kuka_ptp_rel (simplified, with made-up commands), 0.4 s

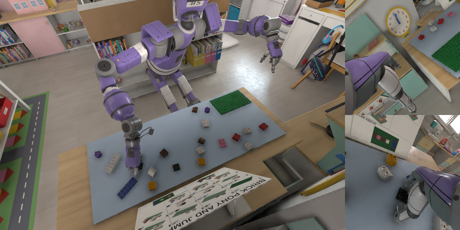R joints 106 94 -99 90 54 -41 65, 430 -622 6, 0 -1 -100, 69 -72 1, 29, tips 16 17 107, 16 77 108, 6 44 74, -10 40 66. L joints 65 69 -15 115 77 -77 5, 500 311 162, 0 0 -100, -90 43 0, 71, tips 15 12 123, 15 -104 124, 6 -44 74, -10 -41 66. Torso joints 326. Base. Camera 789 -665 753, -51 38 -77, 65 76 -5

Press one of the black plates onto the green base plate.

R: PTP_REL {A1 0.30, A2 0.52, A3 0.74, A4 0.57, A5 0.52, A6 -0.87, A7 -0.84}
R: GRIP(29.1)
L: PTP_REL {A1 -0.06, A2 0.04, A3 0.04, A4 0.00, A5 0.03, A6 0.04, A7 -0.02}
L: GRIP(71.2)
